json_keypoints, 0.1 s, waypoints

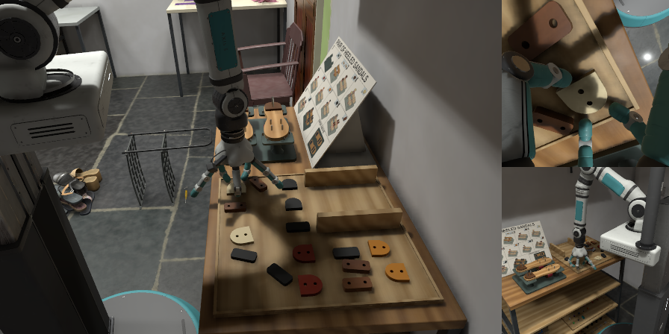R 431 52 822, 0 0 -100, 14 99 -1, 59, tips 0 -37 139, 113 -37 129, 22 30 139, -22 30 139, -113 -36 129. Base. Camera 297 -762 1442, 17 81 -56, 97 -24 -4
{"arm": {"points": [430.9, 52.8, 941.9, 425.3, 13.3, 822.1, 436.0, 91.2, 821.7], "thumb": [0.0, -37.2, 138.8], "index": [112.8, -36.7, 129.1], "middle": [22.1, 30.2, 139.4], "ring": [-22.0, 30.2, 139.0], "little": [-112.7, -36.3, 129.0]}, "base": [0.0, 0.0, 0.000]}

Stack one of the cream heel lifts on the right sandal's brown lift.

{"arm": {"points": [430.1, 52.9, 931.0, 424.9, 15.7, 811.1, 434.7, 89.4, 810.9], "thumb": [0.0, -33.7, 134.8], "index": [113.0, -36.8, 128.9], "middle": [20.1, 27.7, 135.4], "ring": [-20.0, 27.7, 135.0], "little": [-112.8, -36.2, 128.9]}, "base": [-0.1, 0.1, 0.000]}
